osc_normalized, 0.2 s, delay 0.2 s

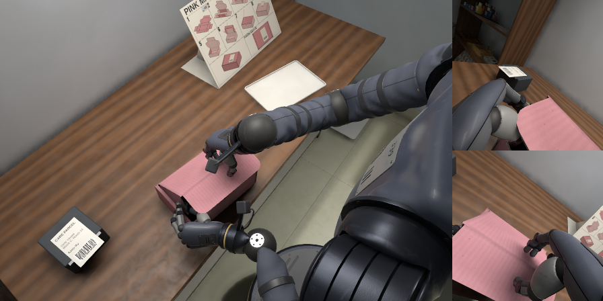R 417 35 955, -9 2 -100, 98 -15 -9, 48, tips 18 21 123, 23 83 125, 7 83 125, -10 40 66, -21 39 59. L 444 169 897, 87 -31 -39, -39 -91 -14, 0, tips 15 -37 124, 24 -50 126, 6 -48 124, -10 -43 56, -22 -42 51. Base. Camera 136 355 1648, 36 -43 -83, -78 -63 -2

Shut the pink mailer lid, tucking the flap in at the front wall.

[0.007, -0.005, 0.011, 0.000, 0.039, 0.007, -0.28, -0.006, -0.020, 0.001, 0.000, 0.000, 0.000, 0.000, 0.000, 0.000, 0.000, 0.000, 0.000, 0.000, 0.000, 0.000, 0.000, 0.000, 0.000, 0.000, 0.000, 0.000, 1.00, 0.004, 0.158, 0.119, 0.046, -0.118, 0.081, 0.005, -0.044, 0.028, 0.000, 0.000, 0.000, 0.000, 0.000, 0.000, 0.000, 0.000, 0.000]
